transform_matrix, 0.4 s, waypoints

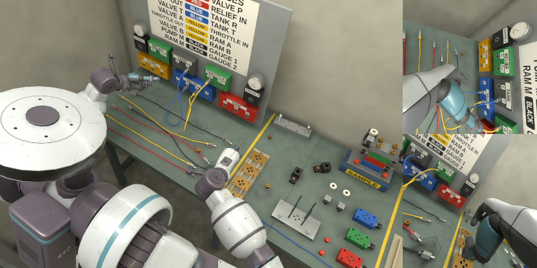R 569 -204 947, 43 0 -90, 90 -1 43, 19, tips 24 31 133, 25 85 135, 9 54 92. L 674 286 1055, 75 -61 -28, -20 -60 78, 73, tips 21 4 154, 25 -123 155, 7 -55 108. Base. Camera -71 -464 2067, 50 32 -80, 56 -83 2
right matrix: 0.010 0.903 0.429 0.569 1.000 -0.010 -0.003 -0.204 0.001 0.429 -0.903 0.947; gripper: 0.019; thumb: 0.024 0.031 0.133; index: 0.025 0.085 0.135; middle: 0.009 0.054 0.092
left matrix: 0.636 -0.196 0.746 0.674 0.527 -0.596 -0.606 0.286 0.564 0.778 -0.276 1.055; gripper: 0.073; thumb: 0.021 0.004 0.154; index: 0.025 -0.123 0.155; middle: 0.007 -0.055 0.108
base: 0.000 0.000 0.000

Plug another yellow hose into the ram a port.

right thumb: 0.024 0.030 0.133; middle: 0.009 0.054 0.093
left matrix: 0.636 -0.196 0.746 0.674 0.527 -0.597 -0.606 0.286 0.564 0.778 -0.276 1.055; gripper: 0.085; thumb: 0.021 0.013 0.152; index: 0.021 -0.129 0.152; middle: 0.008 -0.054 0.093
